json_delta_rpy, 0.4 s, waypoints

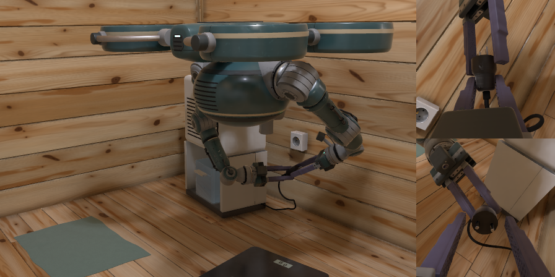R 320 65 262, -28 81 -51, 88 43 20, 56. L 310 92 245, 90 -43 -3, -30 -58 -76, 26. Camera -903 -1034 782, 58 78 -24, 80 -60 -1

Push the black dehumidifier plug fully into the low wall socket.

{"right": {"position": {"x": 13.9, "y": -48.0, "z": 30.0}, "rotation": {"roll": -0.3, "pitch": 0.6, "yaw": -0.1}}, "left": {"position": {"x": 9.0, "y": 12.0, "z": -5.0}, "rotation": {"roll": 0.4, "pitch": 1.6, "yaw": 3.3}, "grip": 0.00}}
